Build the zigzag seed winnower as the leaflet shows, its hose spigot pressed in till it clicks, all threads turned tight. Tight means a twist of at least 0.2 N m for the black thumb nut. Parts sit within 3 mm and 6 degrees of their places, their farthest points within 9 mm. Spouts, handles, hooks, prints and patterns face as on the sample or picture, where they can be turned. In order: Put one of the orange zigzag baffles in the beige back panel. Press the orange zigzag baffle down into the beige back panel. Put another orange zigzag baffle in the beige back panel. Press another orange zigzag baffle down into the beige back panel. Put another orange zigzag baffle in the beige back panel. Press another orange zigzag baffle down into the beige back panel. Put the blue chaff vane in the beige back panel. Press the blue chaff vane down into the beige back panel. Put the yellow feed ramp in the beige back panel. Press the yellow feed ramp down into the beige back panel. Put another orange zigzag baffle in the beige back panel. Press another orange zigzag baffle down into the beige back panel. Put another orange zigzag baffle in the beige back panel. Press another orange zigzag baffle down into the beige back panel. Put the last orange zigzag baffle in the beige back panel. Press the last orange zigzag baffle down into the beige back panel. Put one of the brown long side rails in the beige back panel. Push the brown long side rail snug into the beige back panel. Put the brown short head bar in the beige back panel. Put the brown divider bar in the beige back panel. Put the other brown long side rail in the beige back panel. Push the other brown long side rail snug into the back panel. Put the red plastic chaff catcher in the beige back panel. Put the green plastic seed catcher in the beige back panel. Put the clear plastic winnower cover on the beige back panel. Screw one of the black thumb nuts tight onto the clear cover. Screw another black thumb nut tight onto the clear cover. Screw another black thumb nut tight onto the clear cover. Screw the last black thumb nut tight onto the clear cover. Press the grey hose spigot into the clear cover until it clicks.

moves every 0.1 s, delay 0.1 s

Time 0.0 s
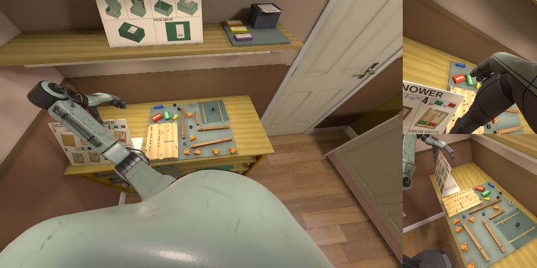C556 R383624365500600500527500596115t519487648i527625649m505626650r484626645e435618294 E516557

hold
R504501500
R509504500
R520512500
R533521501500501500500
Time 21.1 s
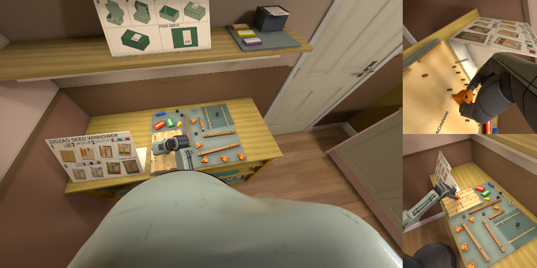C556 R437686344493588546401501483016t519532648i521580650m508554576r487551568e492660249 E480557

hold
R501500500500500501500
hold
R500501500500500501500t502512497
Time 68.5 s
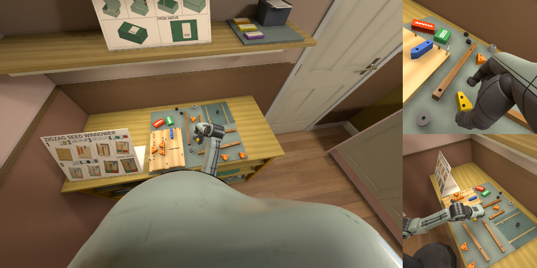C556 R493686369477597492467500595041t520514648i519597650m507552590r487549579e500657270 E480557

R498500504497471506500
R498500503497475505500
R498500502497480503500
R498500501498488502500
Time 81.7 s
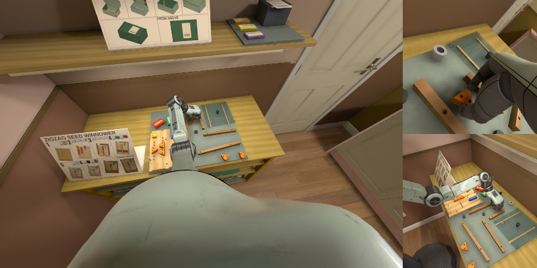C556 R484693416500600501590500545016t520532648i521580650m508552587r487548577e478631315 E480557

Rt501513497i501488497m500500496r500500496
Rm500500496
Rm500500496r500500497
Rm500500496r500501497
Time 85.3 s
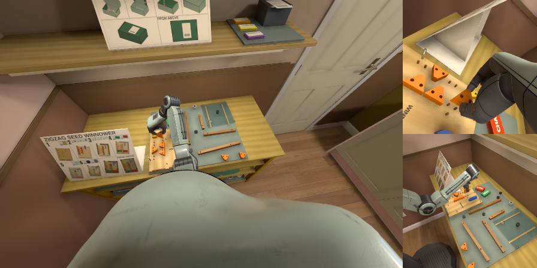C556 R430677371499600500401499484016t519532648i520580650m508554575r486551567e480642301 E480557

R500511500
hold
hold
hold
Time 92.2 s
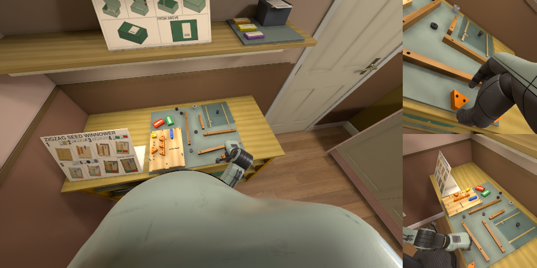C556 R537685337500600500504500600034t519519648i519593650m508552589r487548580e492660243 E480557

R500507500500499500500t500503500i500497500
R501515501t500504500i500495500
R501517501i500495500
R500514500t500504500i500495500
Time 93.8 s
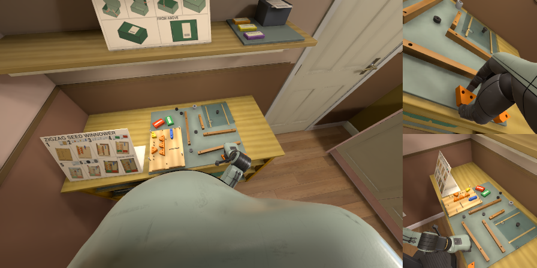C556 R537690337500600500502500600016t519529648i521578650m508552587r487548577e491660242 E480557

R475465500500489500500t502513497i502489497m500500496r500500496
R460466500500482500500m500500496
R448473500499476500500t501512498m500500496r500500497
R441484500499474501500m500500496r500501497
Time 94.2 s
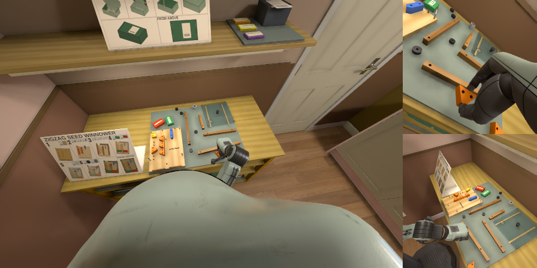C556 R521676337501600500477500597016t520530648i521578650m508552582r487548573e493660244 E480557

R439493500500473501500
R439498500500472501500i501488497m500500496r500501497
R439500500500472502500
R439501500499472502500m500501497r500501498
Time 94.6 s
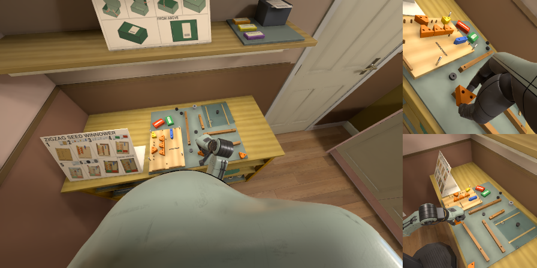C556 R494674337501600500440500580016t520530649i520578650m508552577r487549569e494660245 E480557

R438501500499472501500
R438500500500473501500
R439500500500473502500m500501500r500502499
R439500500500472502500
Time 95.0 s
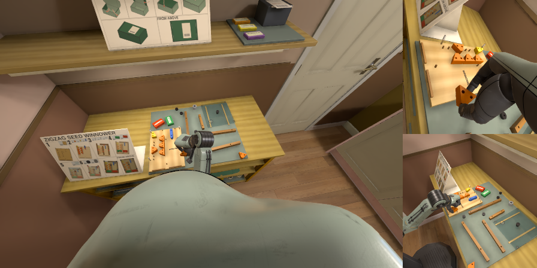C556 R467674337501600500413501549016t520530649i520578650m508553576r487551568e494660253 E480557

R439500500500472502500
R439500500500473501500
R439500500500473501500
R443500500499475502500
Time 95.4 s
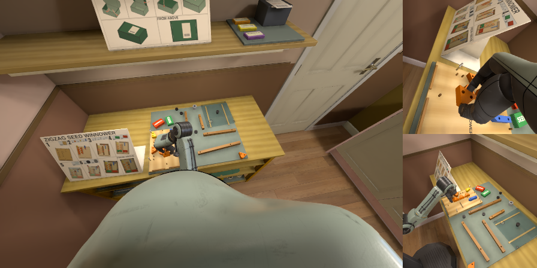C556 R441674337502600500400502509017t520530649i520578650m508554576r487552568e488657266 E480557

R450500500499478502500
R465504500500484501500
R479509500500490501500
R491512500
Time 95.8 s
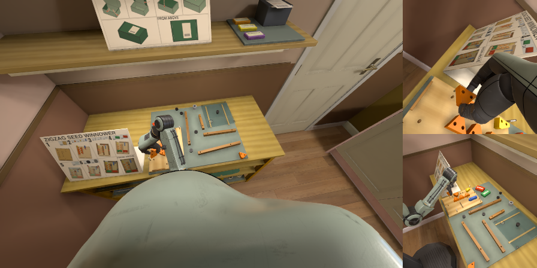C556 R425676337501600500401501484017t520530649i520578650m508554576r487552568e482655275 E480557

R497512500
R500508500
hold
hold
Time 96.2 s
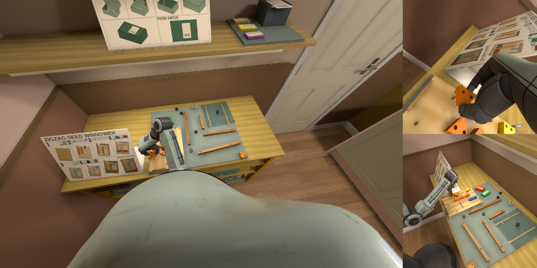C556 R424680337500600500401500483017t520530649i520578650m508554576r487552568e482655274 E480557

hold
R498501499499500499500
R496503498498500498500
R497507499
R499511500
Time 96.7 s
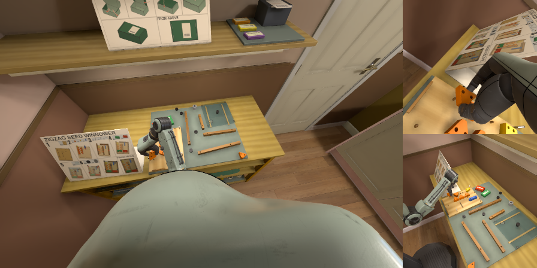C556 R423681337502600498401502483017t520530649i520578650m508554576r487552568e482655274 E480557

R501511501
R501509501
R501508501
R500508500
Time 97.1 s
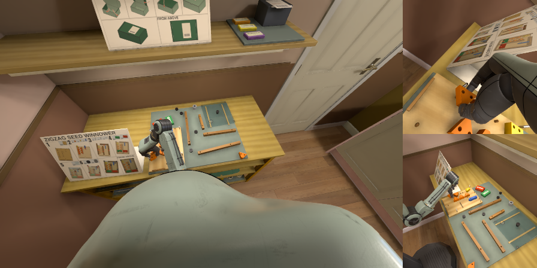C556 R423686337502600498401502483017t520530649i520578650m508554576r487552568e482655273 E480557

R500506500
R500505500
R500504500
hold
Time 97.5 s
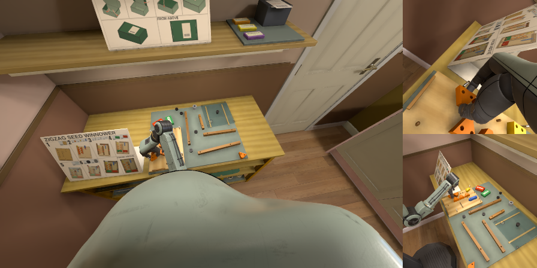C556 R423687337502600498401501483017t520530649i520578650m508554576r487552568e482655273 E480557

hold
hold
R500500500t501506499i501494499
R500499500500500499500t501500500i500499500
R499494500t500499500i500501500
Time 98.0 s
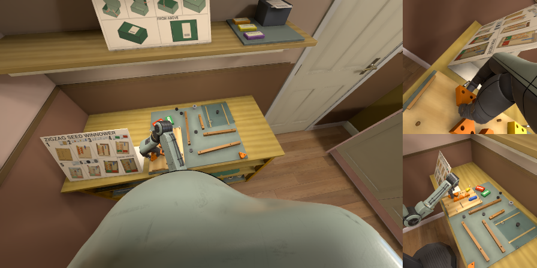C556 R423687337502600498401502483018t520529649i520579650m508554576r487552568e482655273 E480557

R500487500
R502478500500502499500t500499500i500501500
R505475499501505498500t500498500i500504500m500499503r500499502
R510481497502509496500t500495500i499508500m500499507r500497507
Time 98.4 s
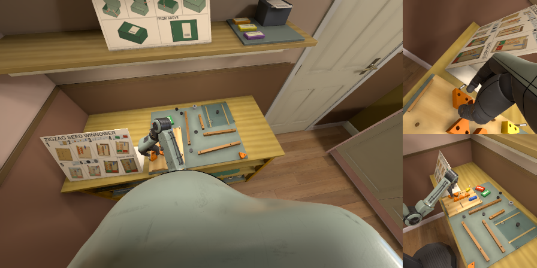C556 R424679337504600499401504487020t520528649i520580650m508554577r487552568e481655274 E480557

R514491496502513494500m500500507r500497508
R512501497501512495500i499505500m499500507r500498508
R508508499501508496500m499500506r500499505
R504513500m500499505r500500503
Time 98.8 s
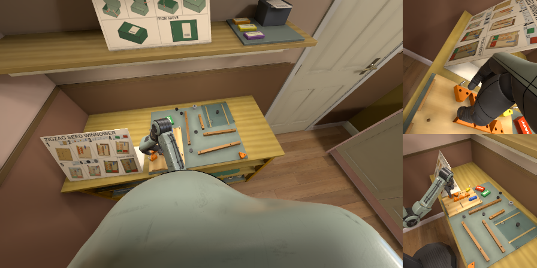C556 R430678336511599500401511503027t520524649i519588650m508553586r487548578e483656270 E480557

R501514500500501499500m500500503r500500502
R500513500m500500502
R500511499
R500510500
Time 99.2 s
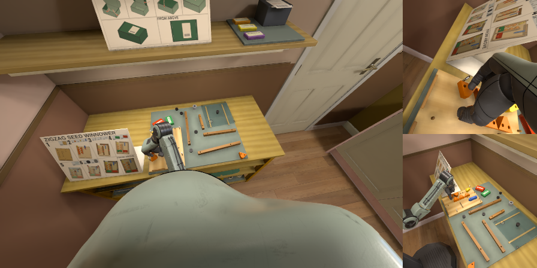C556 R430684336512599500401512504027t520524649i519588650m508552589r487548579e484657268 E480557

R501512500
R501515500
R501518500i500503501
R502518499
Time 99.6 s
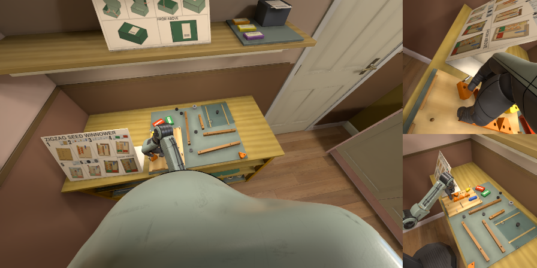C556 R429685337509600501400509504025t520524649i520584648m508552589r487548579e484657268 E480557

R503516499i499506502
R504507499i499507502
R503498499i499508503
R501497500i500507502
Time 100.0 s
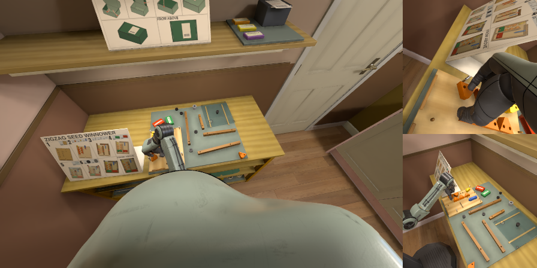C556 R430684336510600500401510504027t520524649i519588650m508552589r487548579e484657267 E480557

Ri500505501
R500500499
hold
R500499500t500499500
